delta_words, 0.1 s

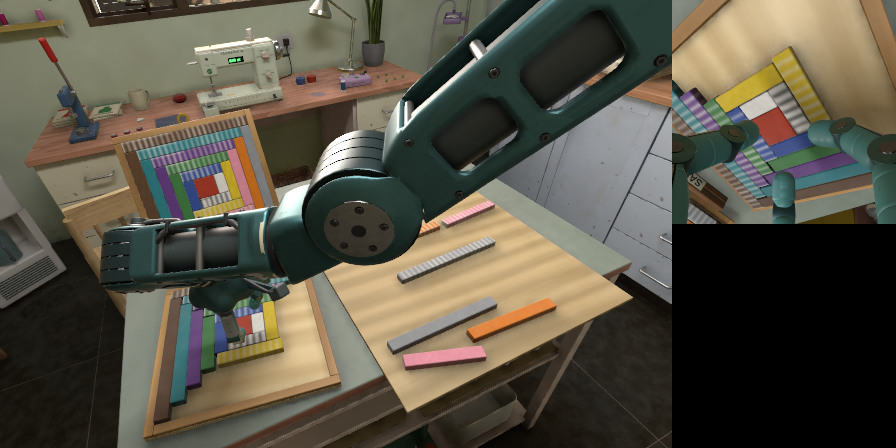R -193 471 389, -5 97 22, -74 11 -66, 43, tips 0 -30 153, 26 15 153, -26 15 152. Base. Camera 583, -4 60 80, 100 7 0

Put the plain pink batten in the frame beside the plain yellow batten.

R right 14 down 2 near 1 tipnear 1 ccw 1 tipright 1 open 2t500499500i501501500m499500500 B500500500
